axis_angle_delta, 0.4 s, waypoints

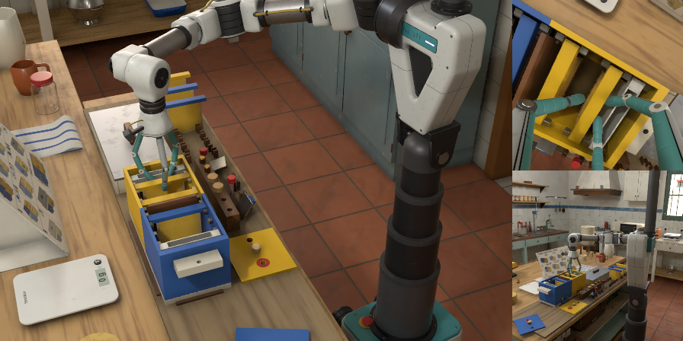R 584 -285 146, 0 0 -100, -15 -99 0, 33, tips 0 -29 200, 17 10 198, -18 10 199. Base. Camera 1084 1137 1212, -39 -72 -57, -87 48 -2

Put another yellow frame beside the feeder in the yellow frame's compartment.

position: 0.0 -0.1 1.4; gripper: 3.8; thumb: 0.0 0.4 0.0; index: 0.5 0.3 0.1; middle: -0.5 0.3 0.1
base: 0.0 0.0 0.0
